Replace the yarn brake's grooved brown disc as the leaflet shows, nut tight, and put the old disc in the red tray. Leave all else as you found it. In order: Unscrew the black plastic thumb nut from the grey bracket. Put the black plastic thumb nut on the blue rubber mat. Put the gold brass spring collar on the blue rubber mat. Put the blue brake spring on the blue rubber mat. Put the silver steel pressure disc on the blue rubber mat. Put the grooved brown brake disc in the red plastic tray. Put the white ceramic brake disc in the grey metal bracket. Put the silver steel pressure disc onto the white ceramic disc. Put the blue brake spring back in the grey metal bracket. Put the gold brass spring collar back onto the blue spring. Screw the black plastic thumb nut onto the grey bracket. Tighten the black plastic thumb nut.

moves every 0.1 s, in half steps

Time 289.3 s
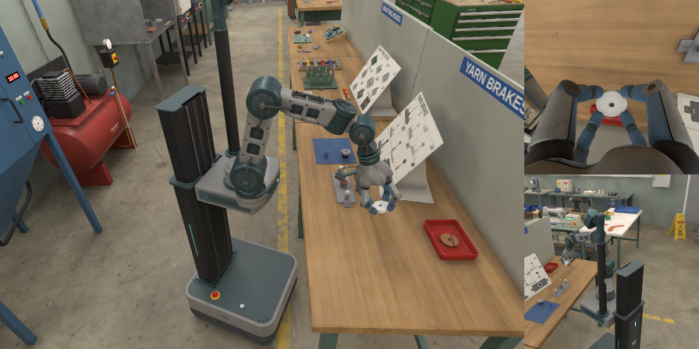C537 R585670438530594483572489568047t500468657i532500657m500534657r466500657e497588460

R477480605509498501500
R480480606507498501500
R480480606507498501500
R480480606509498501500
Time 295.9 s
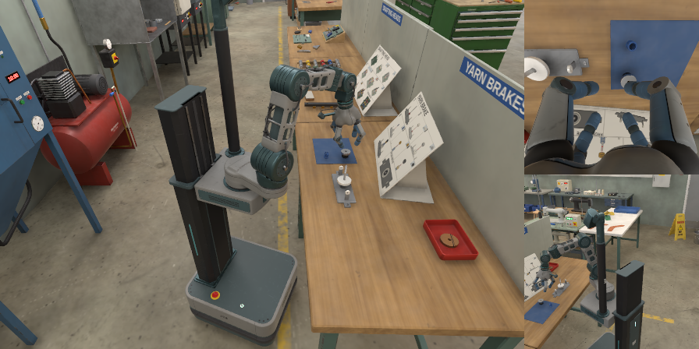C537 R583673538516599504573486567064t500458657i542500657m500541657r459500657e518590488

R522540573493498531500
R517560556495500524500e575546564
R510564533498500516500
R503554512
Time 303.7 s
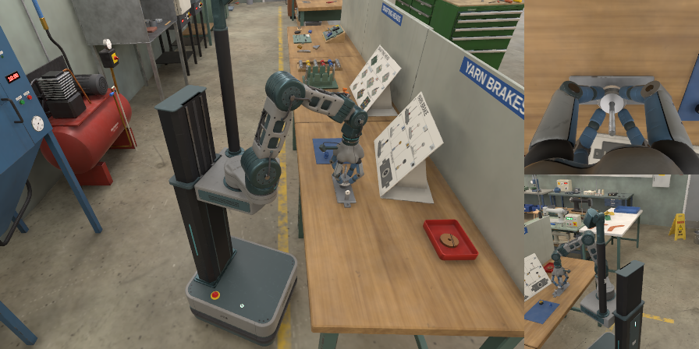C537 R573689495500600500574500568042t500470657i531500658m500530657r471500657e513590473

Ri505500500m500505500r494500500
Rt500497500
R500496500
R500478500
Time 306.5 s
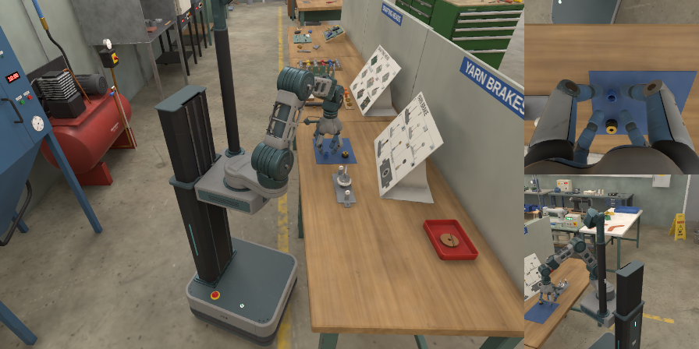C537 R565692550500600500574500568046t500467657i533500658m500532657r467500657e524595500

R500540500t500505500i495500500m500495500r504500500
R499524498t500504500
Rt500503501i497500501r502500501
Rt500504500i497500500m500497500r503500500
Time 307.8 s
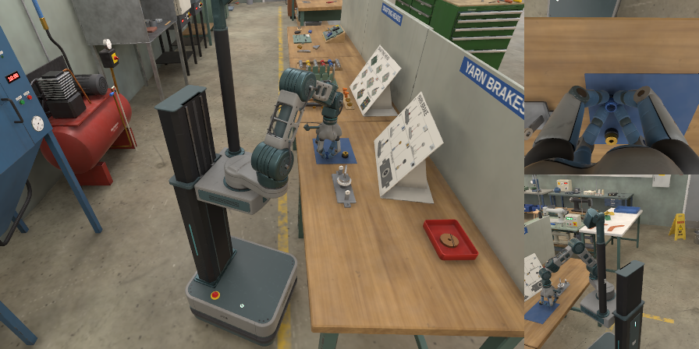C537 R565698550500600500574500568017t500482658i517500658m500518658r481500657e525597501

Rt500503500i495500500m500495500r505500500
Rt500503498i496500498m500497498r502500499
Rt500505496i492500495m500492495r507500496
Rt500509495i487500493m500488493r511500494
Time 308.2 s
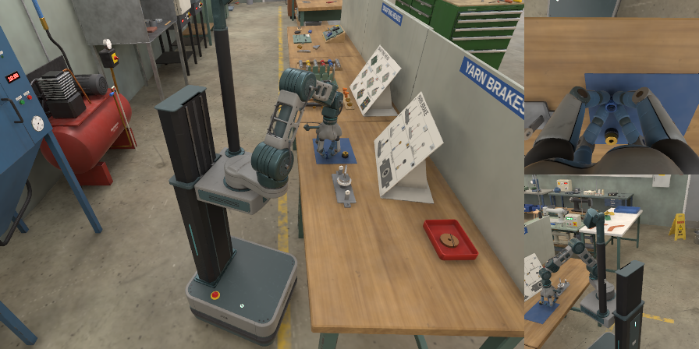C537 R565698550500600500574500568015t500483657i516500658m500517657r482500657e525597501

Ri487500493m500487494r512500494
R500488500m500488494
R500466500
R501442491500500496500
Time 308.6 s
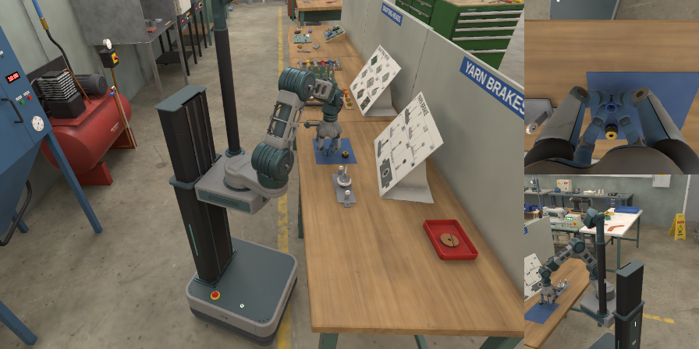C537 R565693550500600500574499568014t500483657i516500657m500517657r482500657e525596500

R502426473502500490500
R503420451505500481500
R506422426509502470500
R508426412508502466500
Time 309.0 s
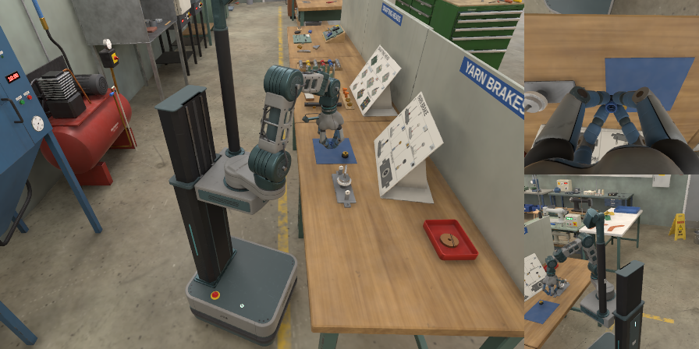C537 R567677538517598505573484567014t500483657i516500657m500517657r482500657e513589487

R510430405507500469500
R512436404500500478500
R514444399494500492500
R516458398491500510500
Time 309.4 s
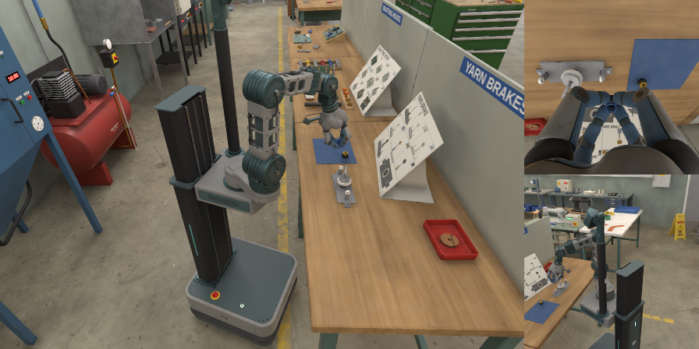C537 R570664517529596506570475567014t500483657i516500657m500517657r482500657e498586470

R520478398492502527500
R521496405493502535500
R519508412494500537500
R513520432495500530500
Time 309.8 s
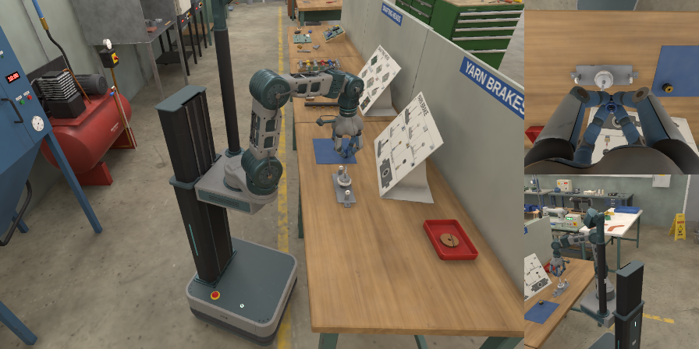C537 R573664498505600501574495567014t500483657i516500657m500517657r482500657e502587470

R506532463496500517500
R502532488
hold
hold
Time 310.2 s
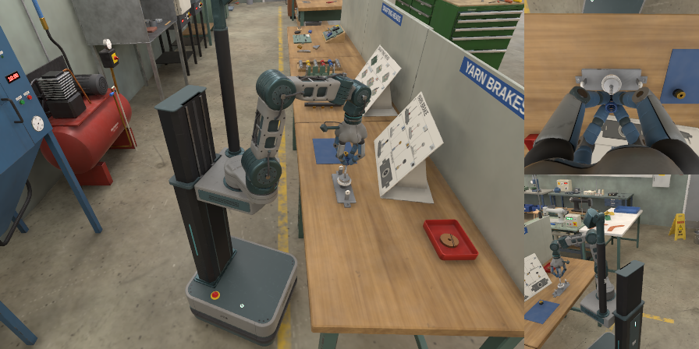C537 R573668495501600500574500568014t500483657i516500657m500517657r482500657e506588471

hold
R500500500
R500502500
R502504499
R500506500
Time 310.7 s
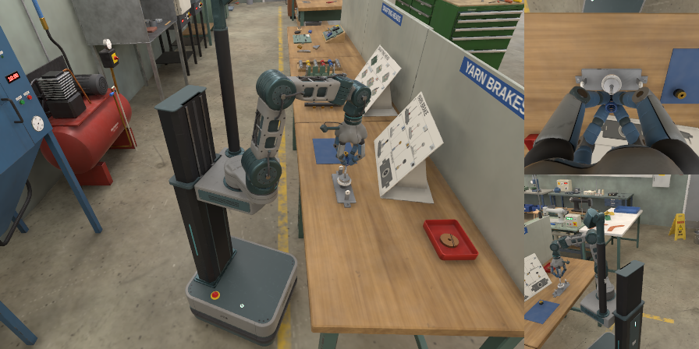C537 R573669495501600500574500568014t500483657i516500657m500517657r482500657e506588471

R500508500
R500510500
R500508500
R500506500
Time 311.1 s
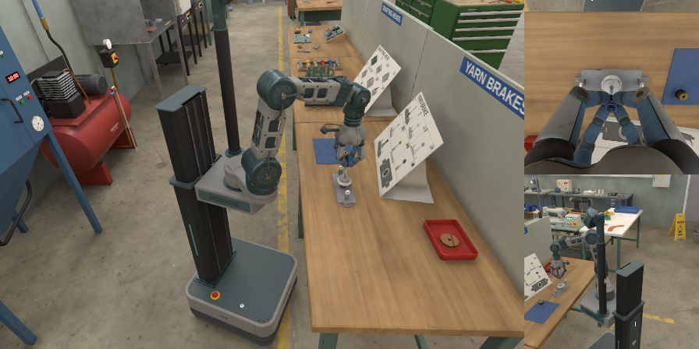C537 R573671495501600500574500568014t500483657i516500657m500517657r482500657e507588471

R500502500
hold
hold
R500518500t500507497r512500494
R500536500
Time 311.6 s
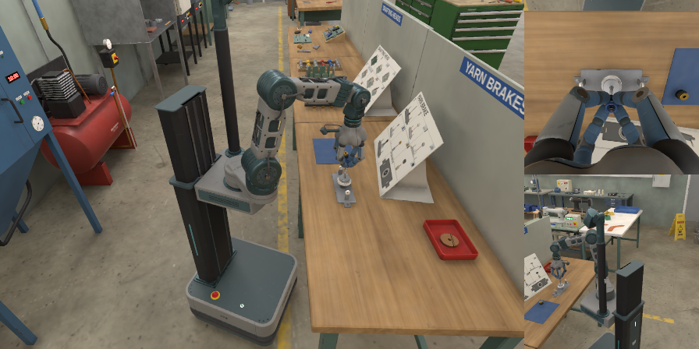C537 R573672495501600500574499568014t500483657i516500657m500517657r482500657e507588471

R500552500
R500554500
R500544500500500500500t500506497i489500494m500489494r511500494
R500528500t500507497i488500494m500488494r512500494
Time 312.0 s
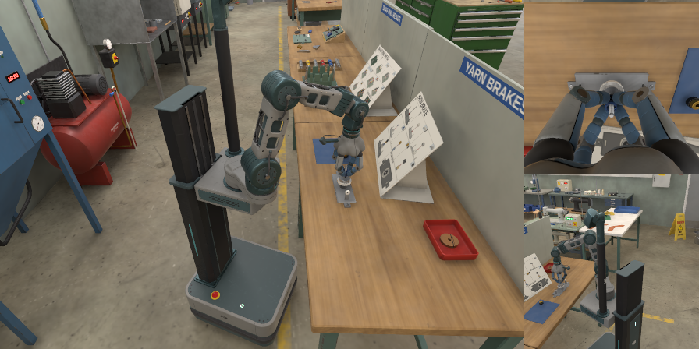C537 R573683495500600500574500568014t500483657i516500657m500516657r483500657e511589472

R500514500t500506498i489500495m500490495r510500495
Rt500505498i491500495m500492496r508500496
hold
hold
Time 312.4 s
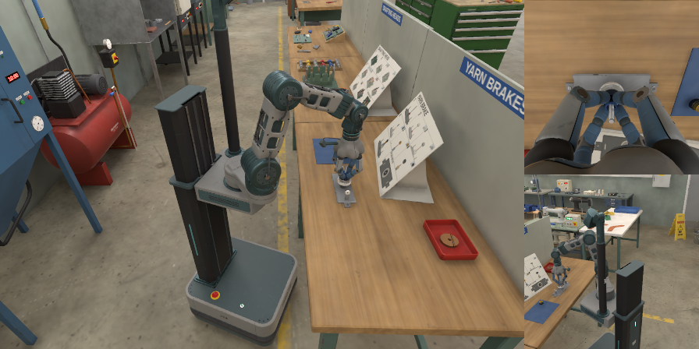C537 R573684495500600500574500568015t500483658i516500657m500517657r482500657e511589473

Rt500503499i495500498m500496498r504500498
Rt500500501i500500501m500499500r501500500
Rt500498500i502500500m500502500r498500500
Rt500496500i504500500m500504500r496500500
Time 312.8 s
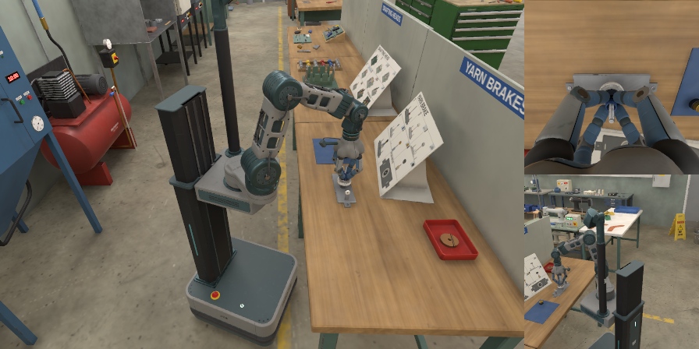C537 R573684495500600500574500568017t500482658i518500658m500518658r481500657e511589473

Rt500489499i511500499m500511500r489500500
Rt500488500i513500500m500512500r488500500
Rt500492500i510500500m500509500r492500500
Rt500497500i505500500
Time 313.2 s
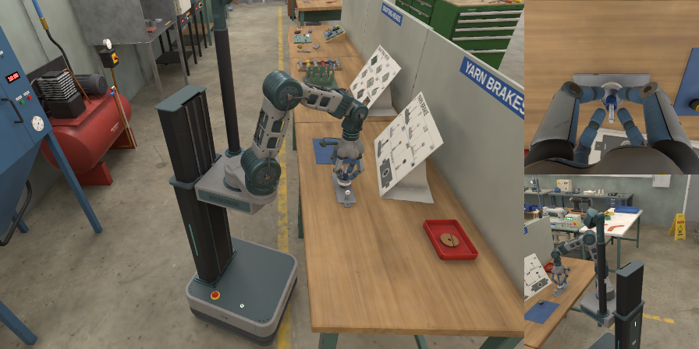C537 R573684495500600500574500568039t500470658i529500658m500529657r470500657e511589473

Ri501500500
hold
R500488500
R500468500
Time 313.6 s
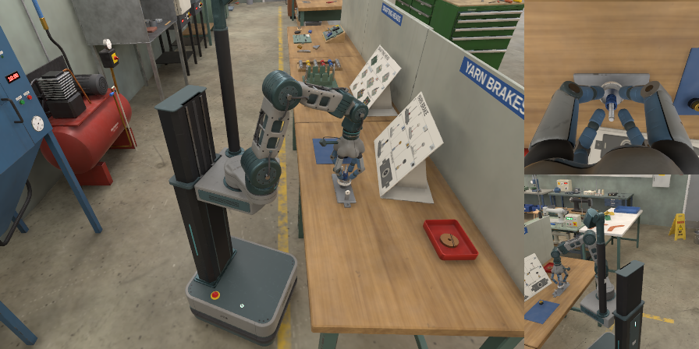C537 R573683495501600500574500568041t500470658i530500658m500530657r470500657e511589472

R501444502
R502424504
R505428522501500491500
R510450550503500477500
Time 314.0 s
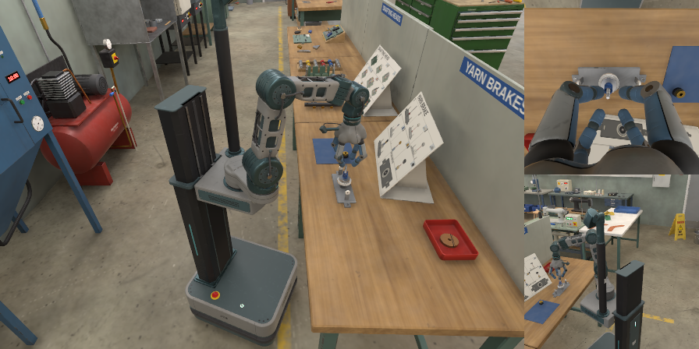C537 R574669498505600501574496568041t500470658i530500658m500530657r470500657e506588471

R515476576503500466500
R516492589504500464500
R520506594506500469500
R523516601509500479500
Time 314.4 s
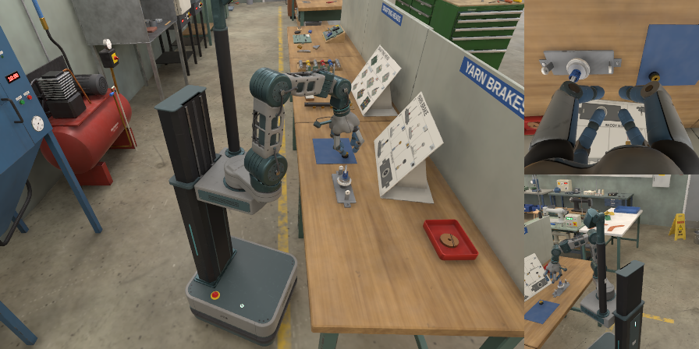C537 R578668517528596504571476567041t500470658i530500658m500530657r470500657e503587473

R526524604505500496500
R526530604501498513500
R528534597496498526500e590532584
R525536589494500533500
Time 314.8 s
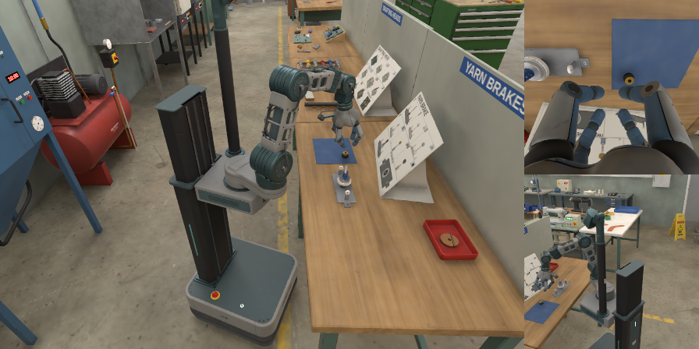C537 R583674538517598503573485567041t500470658i530500658m500530657r470500657e517590488

R521546576494500533500
R519564559494500526500
R511568537496500517500
R504556516
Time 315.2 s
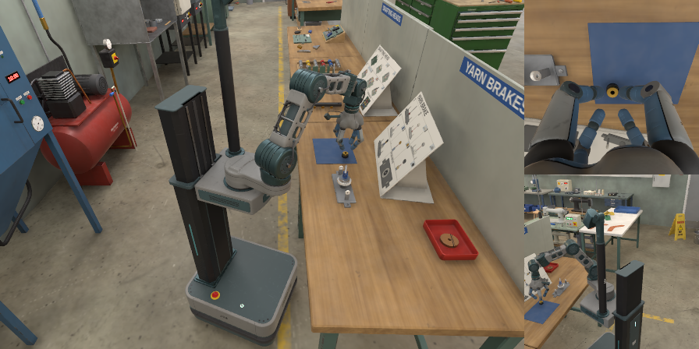C537 R586687549500600499574501567041t500470658i530500658m500530657r470500657e534599503

R501534502
R499516498
hold
hold
hold
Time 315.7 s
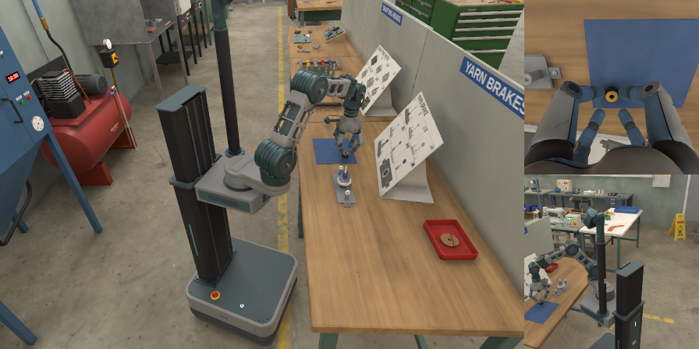C537 R586690549500600500574500567041t500470658i530500658m500530657r470500657e535600504

R500514500t500503499i496500499m500497499r503500499
R498530501t500506498i491500497m500492497r508500497
R498534501t500502499i497500499m500497499r502500499
R500526500t500504499i494500498m500494498r505500498
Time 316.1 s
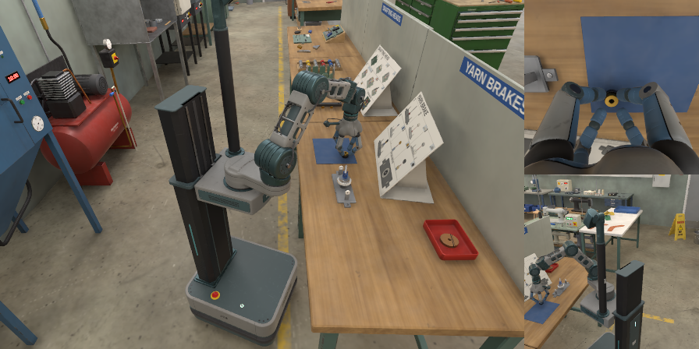C537 R586695549500600500574500567032t500474656i524500656m500525656r475500656e536601505

R500514500t500498501i504500502m500503502r497500502
hold
R500500500r497500502
hold
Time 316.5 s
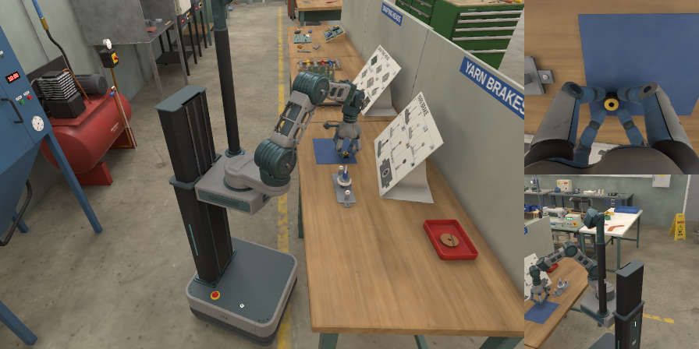C537 R586697549501600500574500567036t500472657i528500658m500528657r472500657e537602505

hold
Rt500504500i494500500m500495500r505500500
hold
Rt500505500m500495500r505500500
Rt500505500i494500500m500495500r505500500
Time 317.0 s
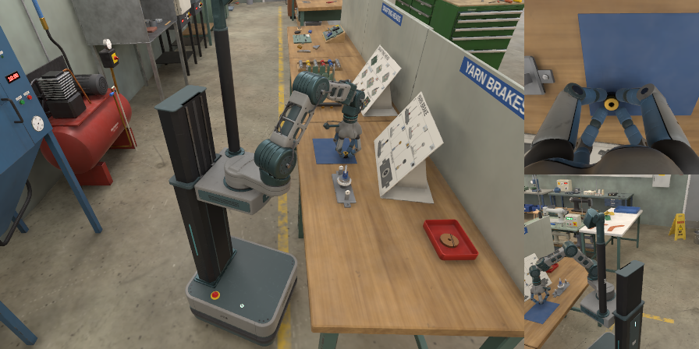C537 R586697549501600500574500567028t500476657i523500658m500523658r476500657e537602505

Rt500504500i494500500m500495500r505500500
Rt500505500i494500500m500495500r505500500
Rt500500501i499500499m500495500r501500500
Rt500502499i494500497m500496498r504500498
Rt500506497i489500495m500491495r510500495
